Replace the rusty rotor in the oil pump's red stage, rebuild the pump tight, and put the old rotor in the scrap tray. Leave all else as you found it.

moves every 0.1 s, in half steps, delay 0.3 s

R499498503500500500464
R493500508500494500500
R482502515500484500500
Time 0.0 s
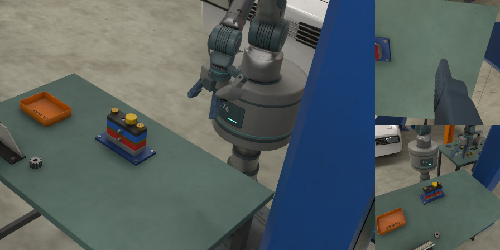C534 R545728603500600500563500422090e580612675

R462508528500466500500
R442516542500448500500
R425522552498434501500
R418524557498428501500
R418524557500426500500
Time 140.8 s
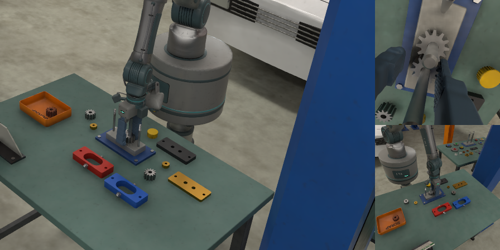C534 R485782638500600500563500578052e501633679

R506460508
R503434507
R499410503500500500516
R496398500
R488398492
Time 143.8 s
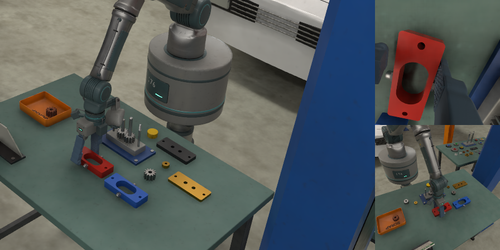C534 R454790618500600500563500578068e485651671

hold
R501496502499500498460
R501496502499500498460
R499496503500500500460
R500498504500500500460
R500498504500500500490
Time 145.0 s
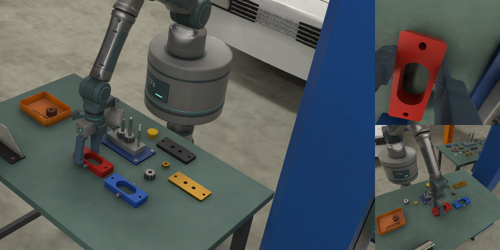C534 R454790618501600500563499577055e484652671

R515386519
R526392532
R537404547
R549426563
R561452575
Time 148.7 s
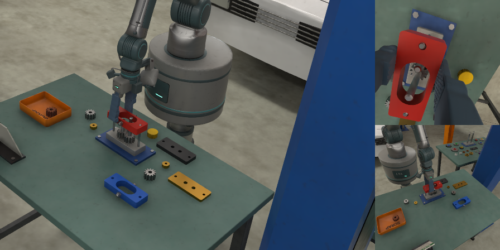C534 R478765647500600498564502577055e502620695

R501538502
R501542502501500497500
R501540502
R499532503
R500524504
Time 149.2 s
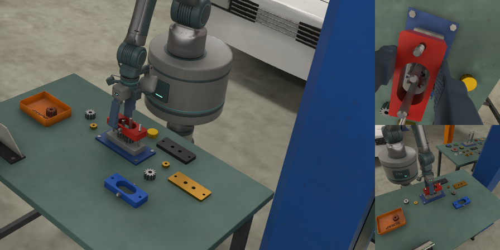C534 R478775647500600499564501577055e498626688

R502514504
R501508502
hold
hold
hold
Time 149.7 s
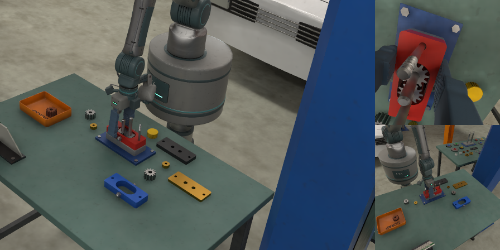C534 R478781647501600499564500577055e496630684

hold
R501500502500500500512
hold
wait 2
R502490504
R502476505
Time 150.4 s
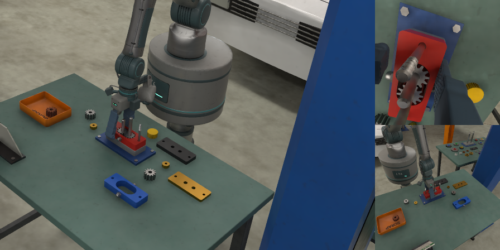C534 R478782647501600499564500577067e496631684

R505456506
R503434503
R519432489
R544446467502500499500
R566470448504500498500
R579490437504500498500
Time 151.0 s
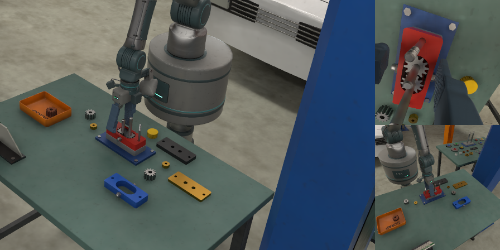C534 R479772648501600499564501577067e501623691

R586504434503500497500
R587510431503500497500
R586514432502500495500
R586516434502500495500
R585520435503500497500
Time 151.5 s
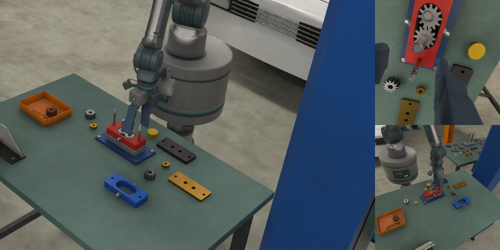C534 R498767632502600502564497577067e512626683

R585522435503500497500
R585526435
R584528433500500496500
R581532437502500495500
R576538441
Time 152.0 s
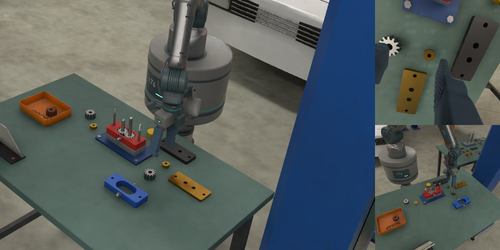C534 R521773614504600506564493577067e524637671

R560540453501500497500
R538536472
R517524488
hold
R499500503
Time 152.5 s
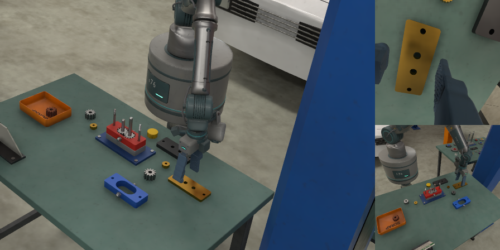C534 R540783598506599509563490577067e533652660

hold
hold
hold
R498502501
R498510501
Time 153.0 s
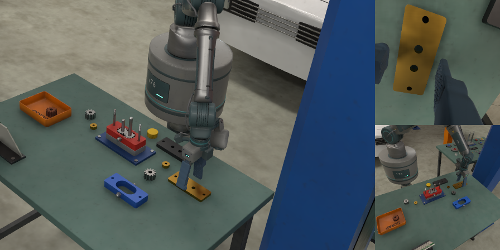C534 R541786597507599508563490577067e533653659

R500518500
R500522500
R497516499
R497510499
hold
hold
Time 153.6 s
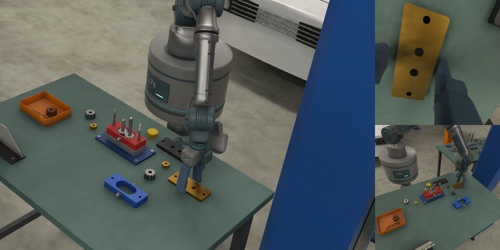C534 R541790597507599508563490577067e533657657

hold
R499496503500500500460
R499496503500500500460
R501496502500500500460
R502498504500500500460
R502498504499500498490
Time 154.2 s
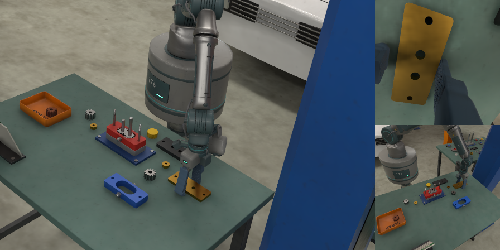C534 R540791597507599508563490577066e533657657

R502498504499500498490
R502492504500500500490
R502478504
R495450504
R488418508
R478398519
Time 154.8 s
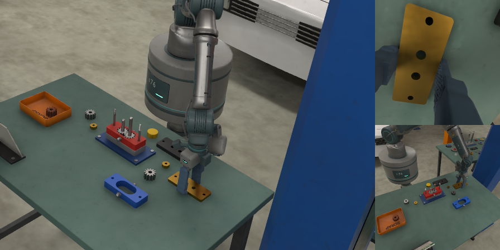C534 R540791597507599508563490577055e533657657

R466398531
R453410541
R441426549500500500500
R434438557
R427448562
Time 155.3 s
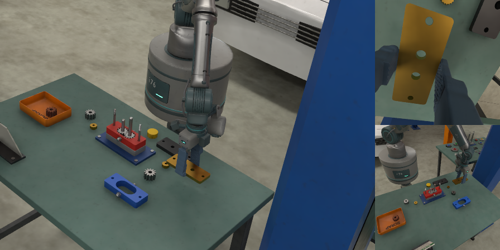C534 R535770601507599507563490577055e528639669

R424456565
R423464566
R423472566
R421476567
R419478568
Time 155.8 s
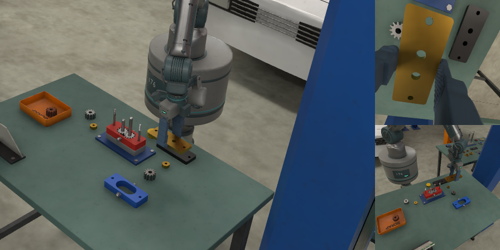C534 R516757616508599507563489577055e519626682

R419482568
R421490567
R422498564
R438506552
R462514533
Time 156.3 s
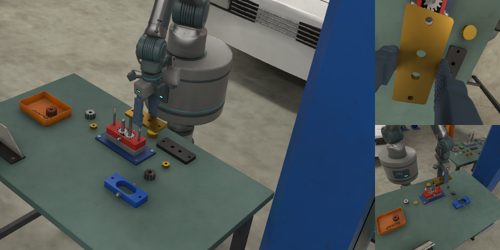C534 R497753632508599508563489577055e511620691

R483514516
hold
R499496503
hold
hold
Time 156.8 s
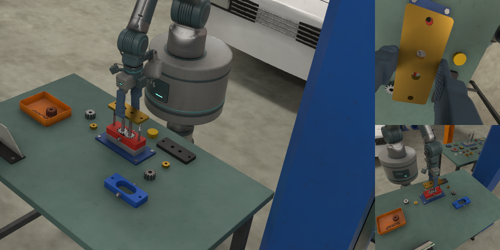C534 R484756643508599508563489577055e505619695

R499496503496500502500
R499498503495500504500
R499500503
R499502503
R499504503498500501500
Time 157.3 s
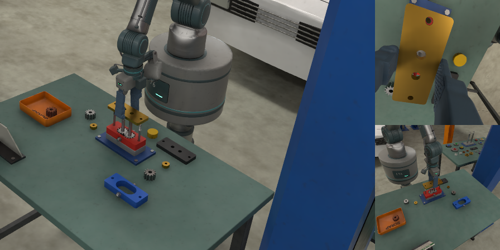C534 R484756643507600507563490577055e505619695

R501506502
R502506504
R501506502
R499506503
R499504503
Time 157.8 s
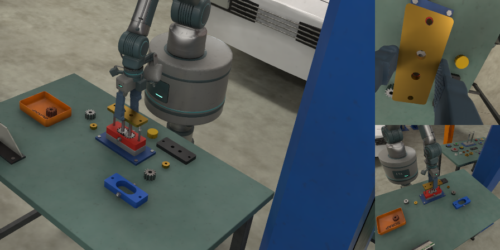C534 R484759643506600506563492577055e504620694

R499504503
R501504502
R501506502
R501506502
R499506503
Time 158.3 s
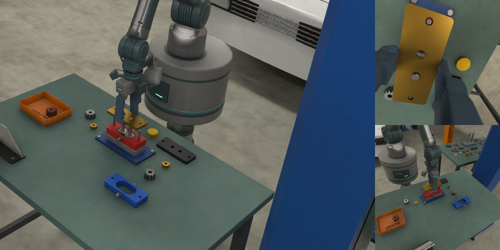C534 R484762643506600506563492577055e503622692

R499504503
R500504504
R502500504
hold
hold
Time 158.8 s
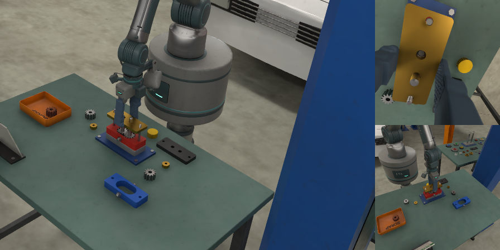C534 R484765643506600506563492577055e503623690

R499504503
R499514503
R499526503500500500500
R501530502
R499528503500500500500
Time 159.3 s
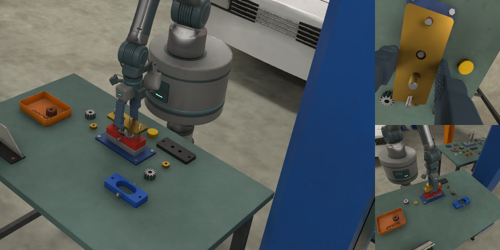C534 R484767643506600506563492577055e502624689

R499520503500500500500
R499510503
R501506502
hold
hold
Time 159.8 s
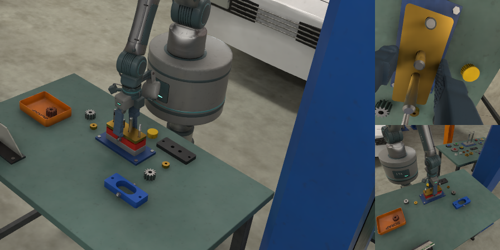C534 R484776643506600507563490577055e500629683

hold
hold
R499500503500500500512
hold
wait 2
R502492504
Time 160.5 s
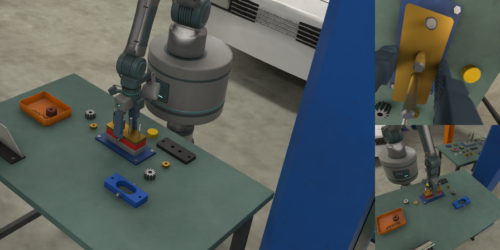C534 R484776643506600508563490577067e499630683

R502480505
R502466508
R498452510
R483454521498500501484
R460470542496500502500
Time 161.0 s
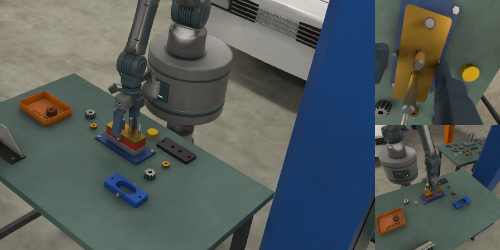C534 R484773643506600507563490577067e500628685

R440490561497500503500
R431504571497500503500
R430514572495500504500
R429518575495500504500
R429522575496500506500
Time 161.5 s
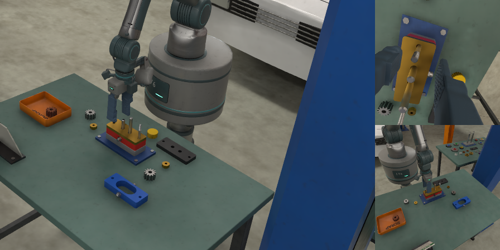C534 R474767653505600505563493577051e498622693

R430526572
R432532568498500505500
R437538564498500505500
R451538551497500503500
R470534531
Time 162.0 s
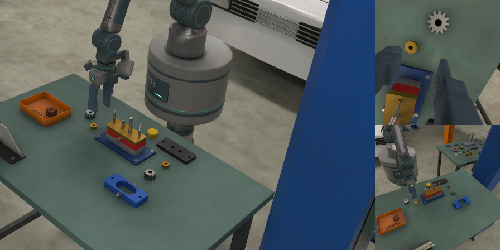C534 R456773672502600501564498577051e485623701

R489524514
hold
R501500502
hold
hold
